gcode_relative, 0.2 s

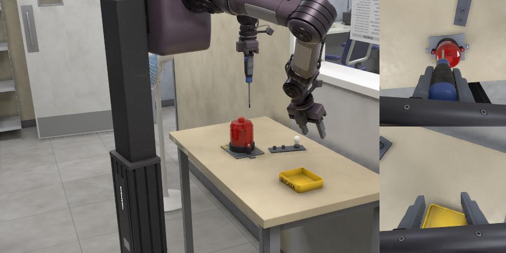R 428 -247 944, 48 13 -87, 26 -97 0, 55. L 435 118 1096, 0 0 -100, -34 -94 0, 29. Base. Camera -651 -1378 1476, 45 84 -31, 87 -49 -5

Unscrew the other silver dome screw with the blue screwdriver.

T2 G91 G1 X-9.3 Y19.9 Z-12.2 A-0.3 B0.1 C-22.8 S0.0
